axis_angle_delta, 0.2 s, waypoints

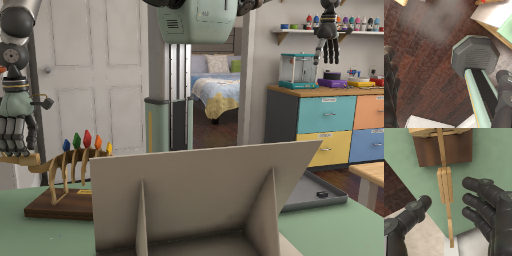R 103 -724 166, 4 0 -100, 61 -80 3, 41, tips 0 -31 146, 23 27 147, 0 27 147, -23 26 147. L 424 348 371, 0 0 -100, 0 -100 0, 126, tips 0 76 145, 23 -74 147, 0 -74 147, -23 -74 147. Base. Camera 1003 -1040 439, -67 70 -25, 72 69 1

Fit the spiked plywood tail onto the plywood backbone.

right position: 0.0 0.5 3.2; rotation: 0.98 -0.01 0.19 0.1; gripper: 6.2; thumb: 0.0 -1.3 0.0; index: 0.0 1.3 0.0; middle: 0.0 1.2 0.0; ring: 0.0 1.3 0.0
left position: 0.0 0.0 0.0; rotation: -0.77 -0.63 -0.02 0.1
base: 0.0 0.0 0.0
